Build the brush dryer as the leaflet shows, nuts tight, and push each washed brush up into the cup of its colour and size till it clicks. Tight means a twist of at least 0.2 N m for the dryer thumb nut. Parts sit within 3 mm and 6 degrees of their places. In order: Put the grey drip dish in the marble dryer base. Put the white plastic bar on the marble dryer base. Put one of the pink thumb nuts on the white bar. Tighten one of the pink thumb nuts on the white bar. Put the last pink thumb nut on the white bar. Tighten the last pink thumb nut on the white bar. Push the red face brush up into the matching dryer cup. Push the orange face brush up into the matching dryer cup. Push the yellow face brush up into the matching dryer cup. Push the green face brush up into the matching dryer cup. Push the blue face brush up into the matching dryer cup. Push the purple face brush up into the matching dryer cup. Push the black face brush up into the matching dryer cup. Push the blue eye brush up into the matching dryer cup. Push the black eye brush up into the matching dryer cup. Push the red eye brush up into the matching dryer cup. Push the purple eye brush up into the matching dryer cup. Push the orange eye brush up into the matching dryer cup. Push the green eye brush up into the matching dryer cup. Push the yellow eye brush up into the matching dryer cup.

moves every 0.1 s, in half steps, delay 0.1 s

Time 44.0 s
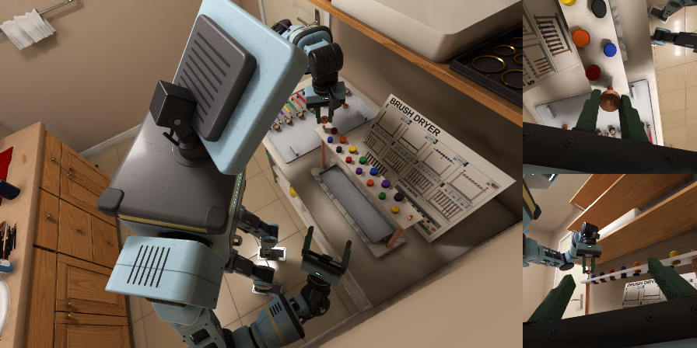C556 R513676307528432567587488452100e430703235 L521656394501600500400501504026e494620463

L500520500
L500518500
L500514500
L500512500
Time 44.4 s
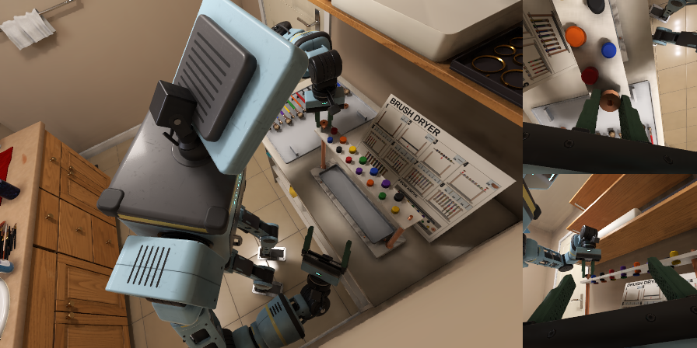C556 R513676307528432567587488452100e430703235 L520660394501600500400501504026e493622464

L500512500
L500508500
hold
hold
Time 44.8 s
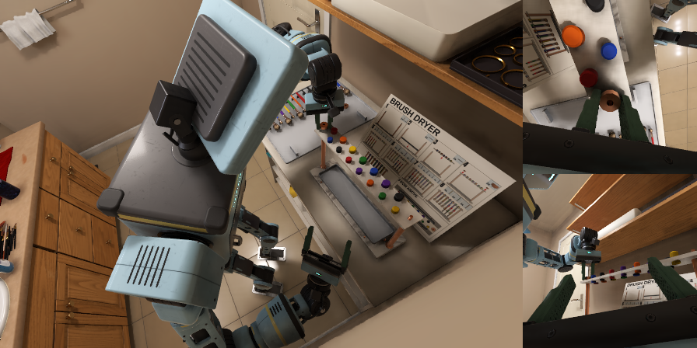C556 R513676307528432567587488452100e430703235 L520662394501600500400501504026e493623464

L500502500499516502500
L501502498499536502500
L501502498500568500500
L501502498500596500500e501500498
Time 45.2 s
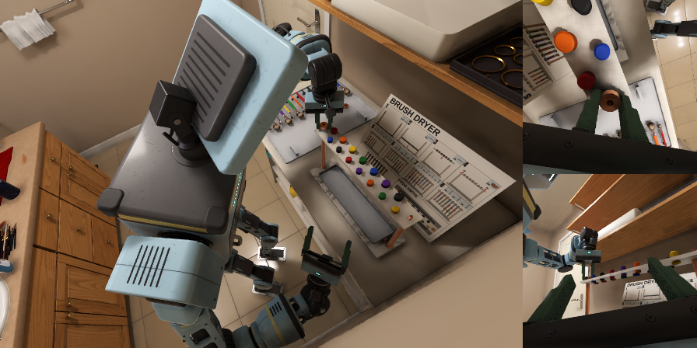C556 R513676307528432567587488452100e430703235 L520662394501600500403501522026e493623464

L501502498500608500500
L501502498500612500500
L501502498501612503500
L501502498502614501500e504500498
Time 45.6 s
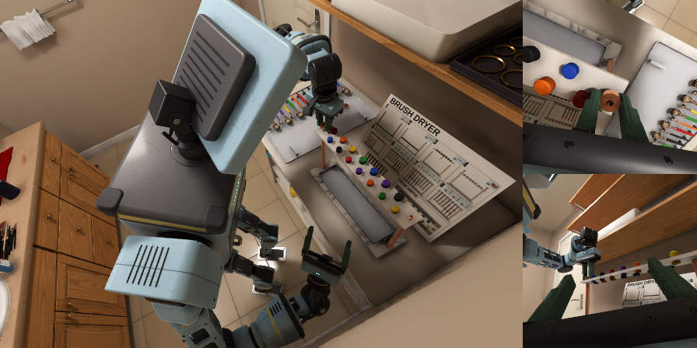C556 R513676307528432567587488452100e430703235 L521662394501600500448501586026e493624464

L501500498500612500500
L501500498500612500500
L501500498500612500500
L501500498500612500500
